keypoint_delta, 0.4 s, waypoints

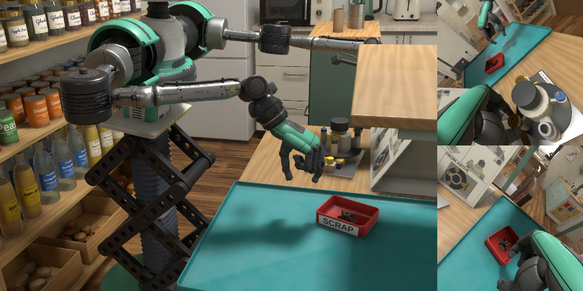R 161 455 877, 0 100 -1, 96 0 -30, 24, tips 15 19 125, 15 75 125, 6 43 74, -10 40 66, -21 39 59. L 367 465 1165, 1 100 0, 41 -1 91, 8, tips 17 -31 124, 15 -63 125, 6 -44 68, -9 -40 60, -21 -39 54. Base. Camera 558, -2 39 92, 100 5 0

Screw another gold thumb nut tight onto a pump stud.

R500500500t500500500i500500500m500500500r500500500l500500500 L499499500502501504499501496t500502500i500498500m500500499r500500499l500500500 B500500500
